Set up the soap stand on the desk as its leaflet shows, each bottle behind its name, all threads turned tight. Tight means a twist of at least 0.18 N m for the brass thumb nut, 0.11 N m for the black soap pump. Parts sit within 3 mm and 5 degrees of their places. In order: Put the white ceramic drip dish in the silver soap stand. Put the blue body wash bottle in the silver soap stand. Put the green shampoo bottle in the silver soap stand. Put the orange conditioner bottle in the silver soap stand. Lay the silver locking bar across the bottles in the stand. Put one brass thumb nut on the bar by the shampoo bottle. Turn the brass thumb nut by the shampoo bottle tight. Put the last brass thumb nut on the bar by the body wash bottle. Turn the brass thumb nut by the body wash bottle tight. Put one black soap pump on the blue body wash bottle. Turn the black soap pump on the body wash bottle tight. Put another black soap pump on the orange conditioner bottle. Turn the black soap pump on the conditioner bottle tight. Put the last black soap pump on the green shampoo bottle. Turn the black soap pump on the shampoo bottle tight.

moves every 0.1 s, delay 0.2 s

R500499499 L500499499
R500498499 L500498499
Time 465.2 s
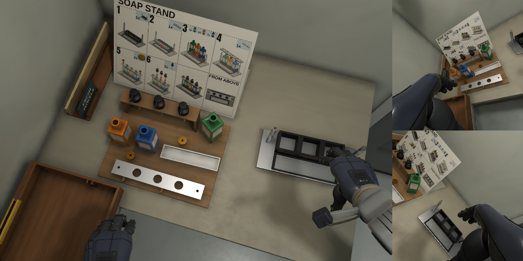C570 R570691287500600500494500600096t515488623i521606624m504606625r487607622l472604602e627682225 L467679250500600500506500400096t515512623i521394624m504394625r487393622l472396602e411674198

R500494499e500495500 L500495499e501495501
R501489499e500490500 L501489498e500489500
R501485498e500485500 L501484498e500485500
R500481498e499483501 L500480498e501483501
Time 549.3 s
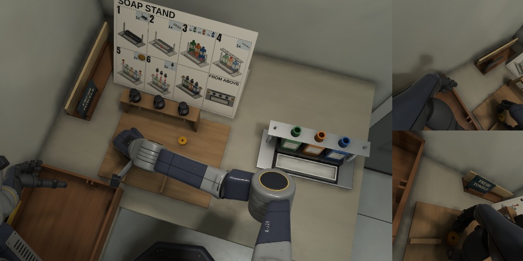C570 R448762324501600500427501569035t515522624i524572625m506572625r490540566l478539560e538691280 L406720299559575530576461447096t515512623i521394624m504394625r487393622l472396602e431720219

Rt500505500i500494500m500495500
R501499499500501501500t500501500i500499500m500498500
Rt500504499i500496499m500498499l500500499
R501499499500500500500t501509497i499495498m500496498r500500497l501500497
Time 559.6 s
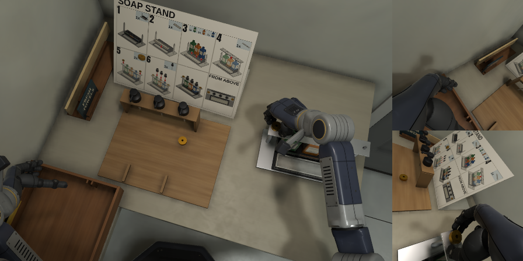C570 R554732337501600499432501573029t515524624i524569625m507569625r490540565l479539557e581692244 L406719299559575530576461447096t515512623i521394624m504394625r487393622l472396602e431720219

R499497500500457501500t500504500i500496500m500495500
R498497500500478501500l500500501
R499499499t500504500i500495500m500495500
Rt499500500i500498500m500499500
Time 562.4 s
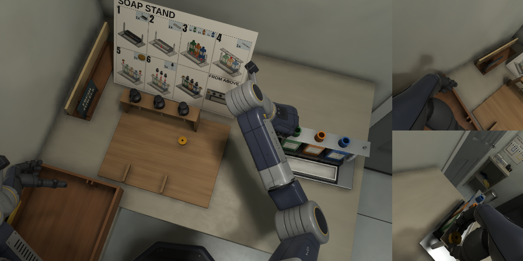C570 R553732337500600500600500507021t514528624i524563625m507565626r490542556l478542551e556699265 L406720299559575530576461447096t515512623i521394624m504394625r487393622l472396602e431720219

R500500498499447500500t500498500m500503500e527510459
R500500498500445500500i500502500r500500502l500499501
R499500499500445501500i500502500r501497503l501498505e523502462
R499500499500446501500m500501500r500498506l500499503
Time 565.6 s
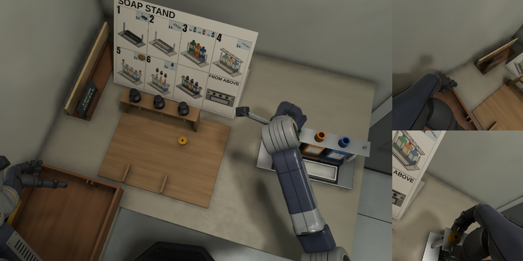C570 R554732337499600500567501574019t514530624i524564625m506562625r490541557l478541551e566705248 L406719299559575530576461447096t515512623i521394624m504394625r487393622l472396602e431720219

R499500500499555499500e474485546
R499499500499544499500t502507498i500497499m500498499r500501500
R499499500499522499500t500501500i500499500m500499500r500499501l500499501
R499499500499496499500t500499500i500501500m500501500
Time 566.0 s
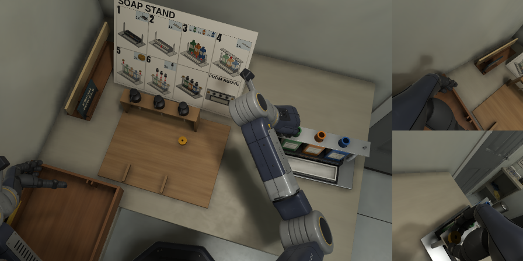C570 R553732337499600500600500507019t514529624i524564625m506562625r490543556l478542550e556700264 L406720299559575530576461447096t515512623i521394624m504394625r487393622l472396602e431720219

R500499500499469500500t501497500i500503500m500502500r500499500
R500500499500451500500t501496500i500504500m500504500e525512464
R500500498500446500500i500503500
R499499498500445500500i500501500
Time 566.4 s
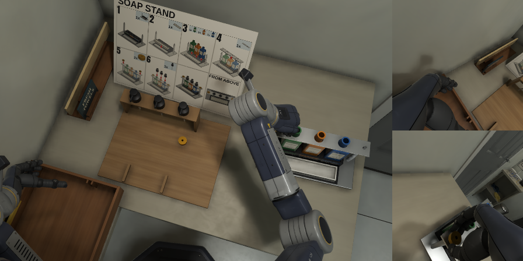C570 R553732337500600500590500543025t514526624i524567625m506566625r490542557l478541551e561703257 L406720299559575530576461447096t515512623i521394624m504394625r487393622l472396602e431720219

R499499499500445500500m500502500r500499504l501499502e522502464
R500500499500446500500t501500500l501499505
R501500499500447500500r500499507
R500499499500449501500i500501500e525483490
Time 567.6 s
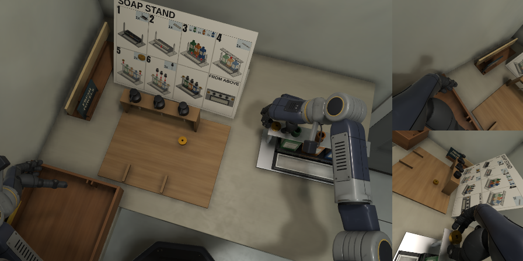C570 R554733337501600500405501532028t515525624i524568625m506568626r490540566l478539559e580686256 L406719299559575530576461447096t515512623i521394624m504394625r487393622l472396602e431720219

R499499498500498500500t500499500i500496500m500496500
Rt500502499i499500500m500499499
Rt501507498i500499499m500497498r500500499l500500499
Rt501513497i499497499m500495498r500500497l500500498
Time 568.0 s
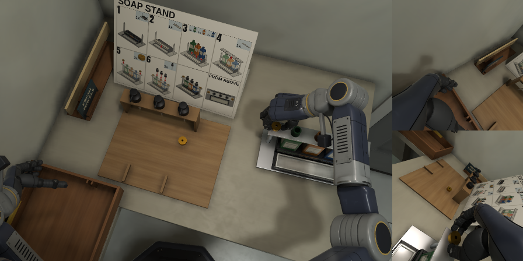C570 R553732337500600500402500521023t515526624i524564625m506563626r490540566l479539559e579684259 L406719299559575530576461447096t515512623i521394624m504394625r487393622l472396602e431720219

R500499499500503500500t501514497i500495499m500494498l501500497
R500499499500521500500t501511497i500497499r500500497e507508481
R499500499500542499500t500508498i500498499m499495498r500500497l501501497
R499500499500550499500r500500497
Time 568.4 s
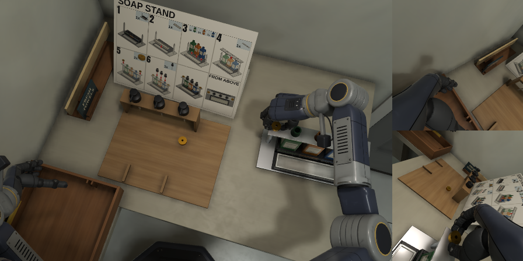C570 R553732337500600500406500535020t515529624i524563625m507563625r490540563l479539557e581686255 L406719299559575530576461447096t515512623i521394624m504394625r487393622l472396602e431720219

R500500499500550500500t501509498i499497500m500494498r500500497l500500498
R499500499500549500500t501511497i499496499r500500497l500500498
R499499499500548500500m500493497l500500498e491516483
R499499500501548500500r500501498l500501498
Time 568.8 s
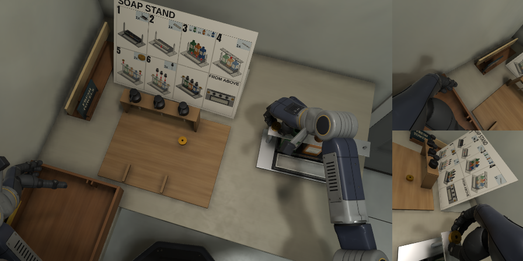C570 R553732337501600499456501590020t515529624i523563625m507564625r490540559l479539554e580696240 L406719298559575530576461447096t515512623i521394624m504394625r487393622l472396602e431720219

R499500499500550500500
R499499499500552500500t502512497r499501499l500501499
R500499500500553499500e479508525
R500500500499554499500r500501499l500501499
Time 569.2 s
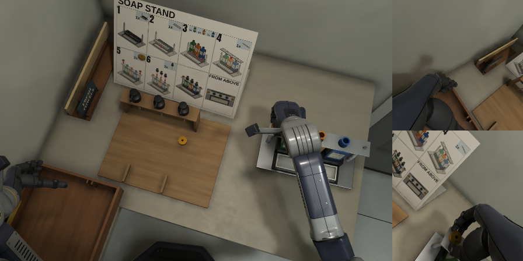C570 R553732337499600500530500595019t515529624i523563624m506564625r490541557l479540552e572703241 L406719299559575530576461447096t515512623i521394624m504394625r487393622l472396602e431720219

R500499499499555499500e478495541
R500499499499555499500
R500500499499554499500r499501499
R499499499499546499500t501507499i500498500m500496499r500501500
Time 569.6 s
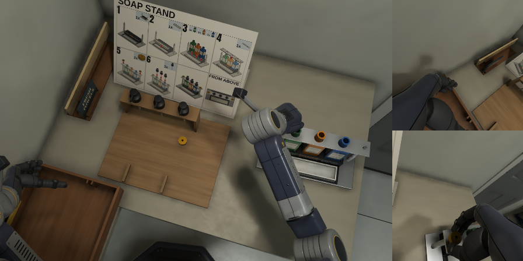C570 R553732337499600500590500543019t515529624i523563624m506563625r490542557l478541551e562702257 L406719299559575530576461447096t515512623i521394624m504394625r487393622l472396602e431720219

R499499499499525500500t500501500i500499500m500499500r500500501
R500499498499499500500t500499500i500501500m500501500r500499500e503497502
R500499498499471500500t501497500i500503500m500502500e518505481
R500500498499453500500i500503500m500503500
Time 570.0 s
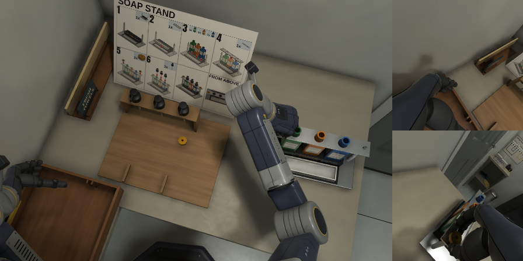C570 R553732337500600500600500507021t515528624i524563625m507565626r490542557l478541551e556699265 L406720299559575530576461447096t515512623i521394624m504394625r487393622l472396602e431720219

R500500498500447500500i500501500e526511459
R500500498500445500500i500501500m500502500r500500501l500500501
R499500499499445500500t500499500i500501500r500500502l501498503e523502462
R499500499500446501500i500502501m500501500r500499506l500498505
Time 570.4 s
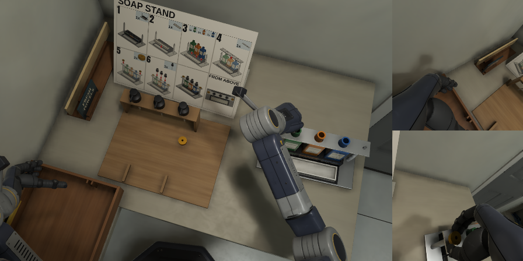C570 R553732337500600500567500574026t515526624i524566625m507567626r490541557l478541551e567704248 L406719298559575530576461447096t515512623i521394624m504394625r487393622l472396602e431720219

R500500499500447501500r500499504l500499503e524489478
R501499499500448500500i500502500l500500502
R501499499500450501500i500501500r500500502l500500502
R501499499500451501500
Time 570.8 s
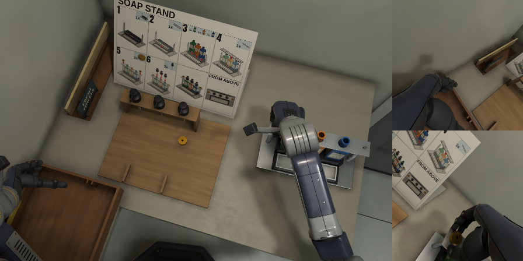C570 R553733337501600499492501600028t515525624i524568626m507568626r490540561l478540555e577699239 L406720299559575530576461447096t515512623i521394624m504394625r487393622l472396602e431720219

R501499500500451501500r500500502
R500499500500450501500r500500502l501500502
R499498500500449501500r500500502
R499497500500449501500t500502500i500497500m500497500r500500502l501500502
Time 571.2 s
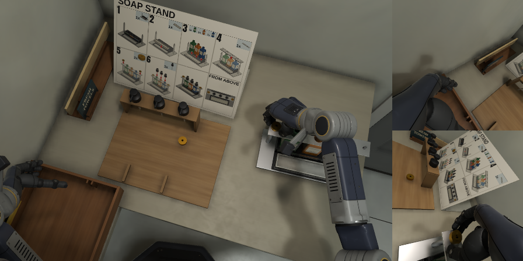C570 R554733337501600499426502567029t515525624i524569626m507568626r490540564l478539557e582690246 L406719299559575530576461447096t515512623i521394624m504394625r487393622l472396602e431720219

R499497500500465502500t500505500i500494500m500494500
R499498500500486501500e497490514
Rt500504500i500495500m500496500
R500499498t500503499i500498499m500498499
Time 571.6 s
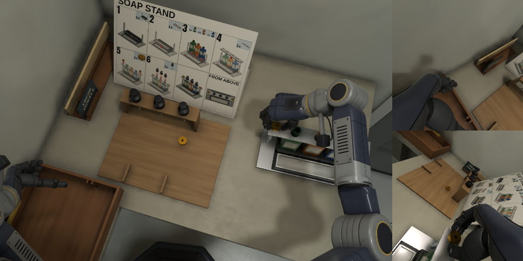C570 R553732337500600499402500522022t515528625i524565626m507564626r490540566l479539559e580683259 L406720299559575530576461447096t515512623i521394624m504394625r487393622l472396602e431720219

Rt500508498i499496498m500496498r500500498l500500498
Rt501513497i499494498m499494497r500500497
R499499499500502500500t501508498i499496499m500496498r500500497l501500497
R499499499500519500500r500500497
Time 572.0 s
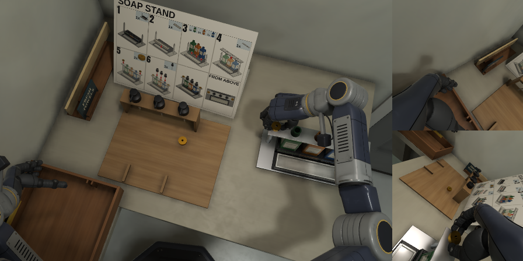C570 R553732337500600499402500522020t515529624i524564625m506563625r490540564l479539558e580683259 L406719299559575530576461447096t515512623i521394624m504394625r487393622l472396602e431720219

R500500499500540499500i499496499r500500497l501500498e508519464
R500500498500549499500t501508498r500500497l500500498
R499500498501550500500t501509498i499495499m499496499r500500497l500500498e494528465
R499500499501550500500t502510497i499494498m499494498l500500498
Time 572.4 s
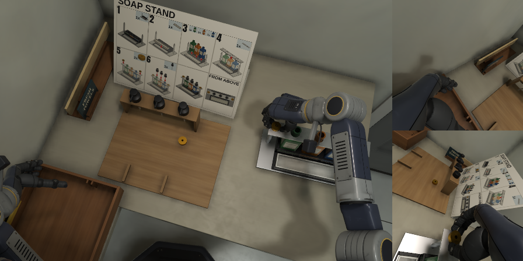C570 R553733337501600499425501566020t514529624i524564625m507564625r490540561l479539555e583689247 L406719299559575530576461447096t515512623i521394624m504394625r487393622l472396602e431720219

R499499499500549500500t503511497r500501497l500501498
R499500499500549500500i499494498l500501498
R499500499500551499500
R499499499500552499500r499501499l500501499
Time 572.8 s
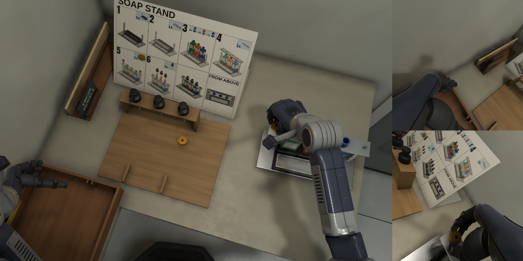C570 R553733337499600499490501600019t514530624i524564625m506563625r491541557l479540552e577700238 L406719299559575530576461447096t515512623i521394624m504394625r487393622l472396602e431720219

R499499500500553499500
R499500500500554499500
R500500499499555499500t503511497r500502499e478495541
R500499499499555499500
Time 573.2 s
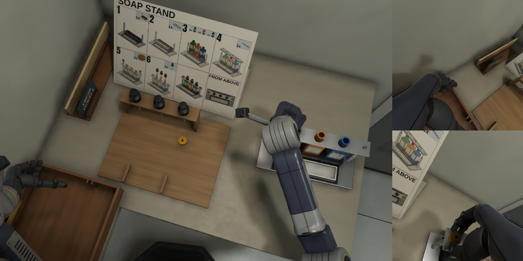C570 R553733337499600500565500576019t514529624i524564625m506563625r490541557l478541551e566705247 L406719299559575530576461447096t515512623i521394624m504394625r487393622l472396602e431720219

R500499500499555499500
R499499499499546499500t502507498i499496499m500497499e477485538
R499499499499524499500t500502500i500499500m500499500r500499500
R499499499499499500500t500499500i500502500m500501500
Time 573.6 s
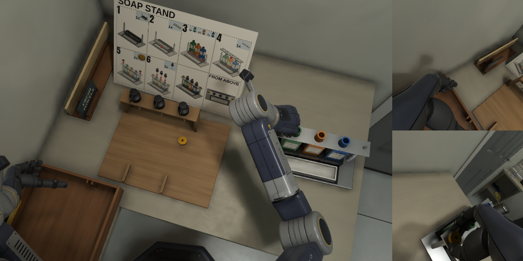C570 R553733337500600500600500508019t514529624i524563625m506563625r490543556l478541551e556700264 L406720299559575530576461447096t515512623i521394624m504394625r487393622l472396602e431720219

R500499499499471500500t501498500i500503500m500503500
R500500499500452500500t501497500i500504500m500503500
R500500498500447500500i500502500e525511459
R499500498500446500500
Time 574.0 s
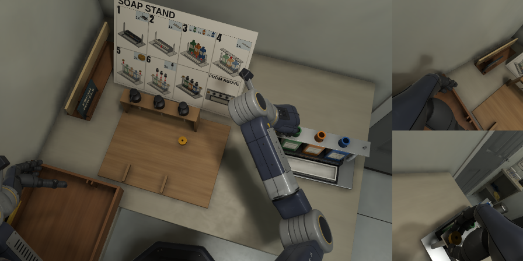C570 R553733337500600500591500541025t515526624i524567625m506566625r490542556l478541551e560703257 L406719299559575530576461447096t515512623i521394624m504394625r487393622l472396602e431720219

R499500499500446500500m500502500r500500501l500500501e522502463
R500499499500446500500i500501500r500499504l500500503
R501499499500447500500l500499503
R500500499500448501500r500499506l501497504
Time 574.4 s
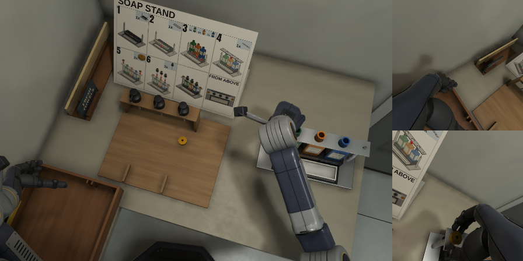C570 R553733337500600499531501595028t515525624i524568625m506568625r490542558l478541552e570704241 L406719299559575530576461447096t515512623i521394624m504394625r487393622l472396602e431720219

R500500499500450501500m501501500l501498503
R501499499500451501500r500499504l501499503
R501499499500451501500r500500502
R500499500500450501500r500500502l500500502
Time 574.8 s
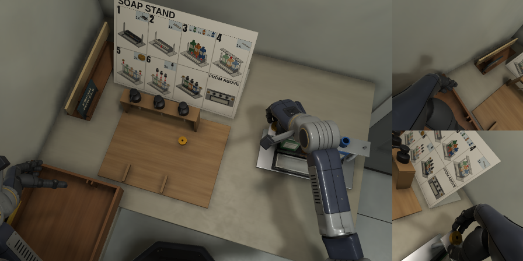C570 R553733337501600499456501590029t515525624i524568625m506569625r490540564l479539557e579697240 L406719299559575530576461447096t515512623i521394624m504394625r487393622l472396602e431720219

R500499500500449501500
R499498500500449501500t500502500i500498500m500497500r500500501l500500502e497470545
R499497500500465501500t500505500i500496500m500495500
R499498499500486500500i500496500m500495500
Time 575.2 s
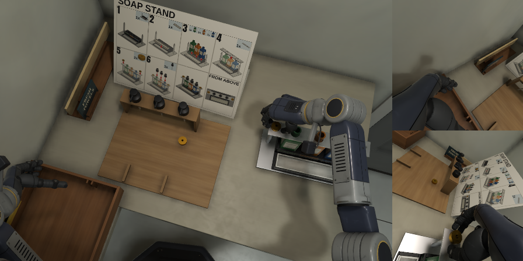C570 R553733337500600499406500533028t515525624i524568625m507568625r490540566l479539559e580685256 L406719299559575530576461447096t515512623i521394624m504394625r487393622l472396602e431720219

R499499498t500499500i500496500m500495500
Rt501502499i499500500m500499499
Rt501508498i500498499m500498498r500500499l500501499
Rt502513497i499496499m499496498r500500497l501500497
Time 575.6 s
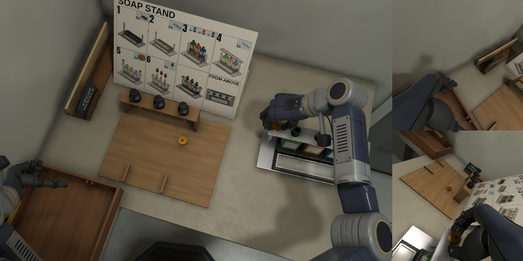C570 R553733337500600500402500521023t514526624i523564625m507564626r490540566l479539560e580683259 L406719299559575530576461447096t515512623i521394624m504394625r487393622l472396602e431720219

R499499499500502500500t501513497i500495499m499495498l501500497
R499499499500519500500m500494498r500500497l501500497
R499500499500540500500t501508498i500497499m500496499r500500497l501500497
R499500498501549500500m500497499r500500497e506524459
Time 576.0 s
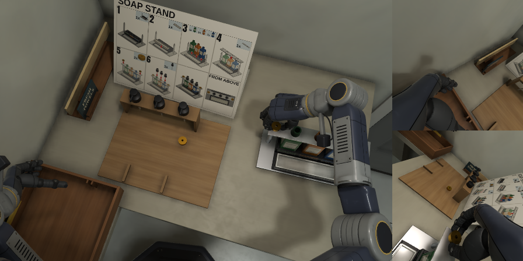C570 R554733337500600499406501533020t515529624i524563625m506563625r490540563l479539557e580685256 L406719299559575530576461447096t515512623i521394624m504394625r487393622l472396602e431720219

R499500498501550499500t501509498r500500497l500500498
R499500499500549500500t502510498i499496499m500495499r500500497l500500498
R499500500500548500500t502511498m500494498
R499499500500548500500t503512497i499495499r499501498l500501498
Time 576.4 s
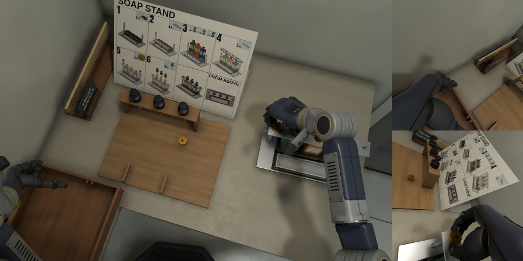C570 R553733337500600499454501589020t514529624i524564625m506564625r491540559l479539554e581695240 L406719298559575530576461447096t515512623i521394624m504394625r487393622l472396602e431720219

R499499500500548500500
R499500500500549499500
R499500500500552499500r500501499l500501499e478509522
R499500500500554499500
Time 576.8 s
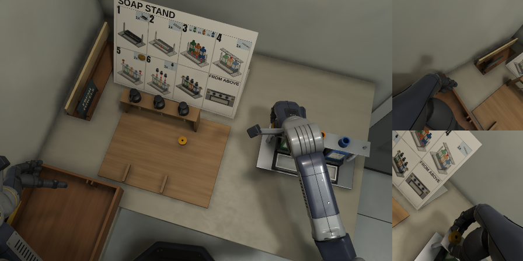C570 R553733337499600500525501597020t514529624i524563625m506563625r490541557l479540552e573703240 L406719299559575530576461447096t515512623i521394624m504394625r487393622l472396602e431720219

R500500500499555499500
R500500499499555499500r500502499l500501500e476492544
R500500499499554499500
R500499499499549499500t502509498i499497499m500496499r500501500
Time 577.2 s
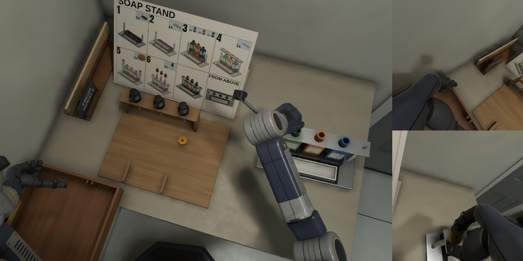C570 R553733337499600500588501547019t514529624i524563625m506563625r490542556l478541551e562703255 L406720299559575530576461447096t515512623i521394624m504394625r487393622l472396602e431720219

R499499499499530499500t501503500i500499500m500499500r500499500l500499500
R500499499499505499500t500499500i500501500m500501500
R500500499499476500500t500498500i500502500m500502500r500499500e514504485
R500500499499455500500t500497500i500504500m500503500
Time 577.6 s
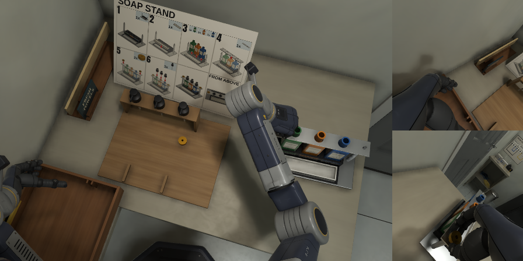C570 R553733337500600500600500505021t514528625i524564625m506565626r490542556l478541551e555700265 L406720299559575530576461447096t515512623i521394624m504394625r487393622l472396602e431720219

R500500497499447500500t500497500e527510460
R500500498500446500500t500498500m500502500r500500501l501500501
R500500499500446500500t501499500i500501500r500500503l501498502e523503461
R500499499500446500500t501500500i500501500m500501500r500499504l501499505
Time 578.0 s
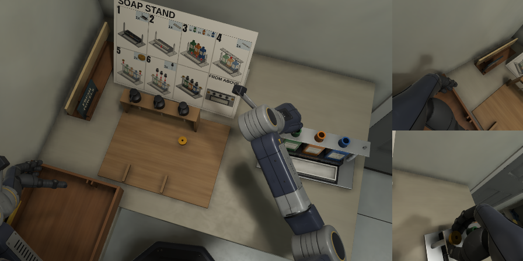C570 R553733337500600499570500572028t514525624i524568625m506568626r490541556l478541551e566704249 L406719298559575530576461447096t515512623i521394624m504394625r487393622l472396602e431720219

R500499499500447501500r500499507
R500499499500449501500l500500503e525484487
R501500499500450501500r500500504l500500502
R501500499500450501500l500500502
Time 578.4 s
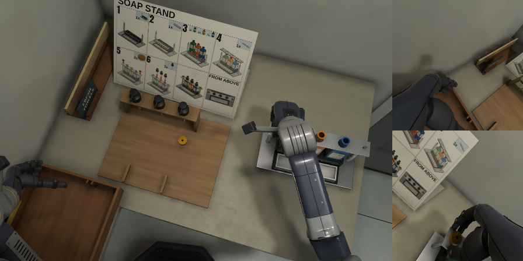C570 R553733337501600499496501600029t515525624i524568625m506568626r490540563l479540556e576700239 L406720299559575530576461447096t515512623i521394624m504394625r487393622l472396602e431720219

R501499500500451501500r500500502
R500499500500451501500l500500502
R500499500500450501500
R499498500500448501500t500501500i500499500m500499500
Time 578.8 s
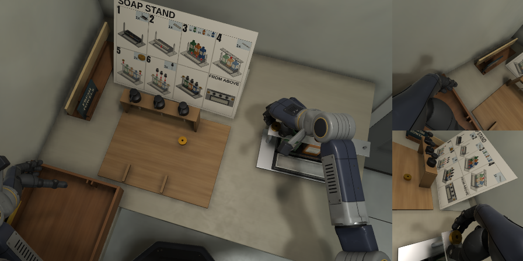C570 R553733337501600499428501570029t515525624i524568625m506568625r490540566l478539558e582691245 L406719299559575530576461447096t515512623i521394624m504394625r487393622l472396602e431720219

R499498500500460501500t500505500i500495500m500495500
R499498500500482500500t500505500
Rt500505500i500495500m500495500
Rt500503499i500499499m500499499
